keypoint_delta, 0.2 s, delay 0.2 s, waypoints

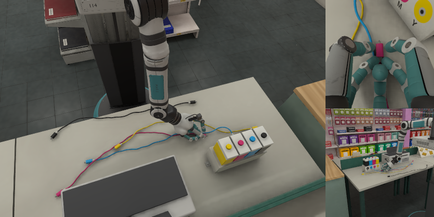R 201 880 413, 75 65 -14, -62 61 -48, 25, tips 0 -28 146, 27 -9 146, 5 11 146, 13 -17 93, -9 -2 145. Camera 897, 3 85 53, 100 -4 0

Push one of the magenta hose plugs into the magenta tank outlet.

R499503500489511495508491510t500500500i500501500m494490495r500500500l510506493
